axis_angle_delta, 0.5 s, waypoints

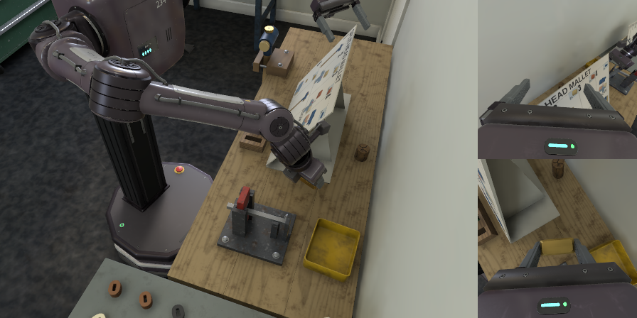R 619 -4 115, 10 45 -89, 98 -18 2, 64. L 518 363 311, 80 -40 -45, -47 -88 -4, 110. Base. Camera 821 -603 878, -38 54 -75, 82 57 0

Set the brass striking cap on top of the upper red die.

right position: -4.7 -7.2 11.6; rotation: -0.02 -0.03 -1.00 34.6; gripper: 5.3
left position: 0.1 0.1 -0.1; rotation: 0.72 0.48 0.51 0.1
base: 0.0 0.0 0.0
